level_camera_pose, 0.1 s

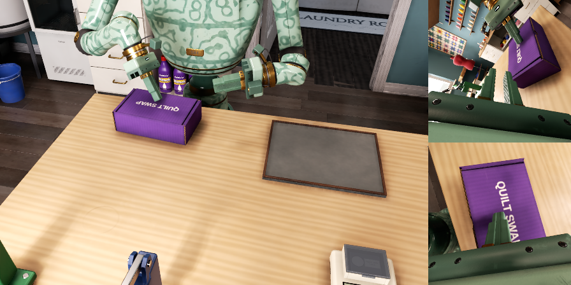R -160 621 979, 42 82 -39, -34 -25 -91, 0. L 14 558 937, -98 16 -13, 12 95 29, 15. Base. Camera 1588, 0 63 78, 100 -1 0
R460655495542582461466475409000 L504640484402516487512595529015 B500500500

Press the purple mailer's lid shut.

R460657495542582461466475409000
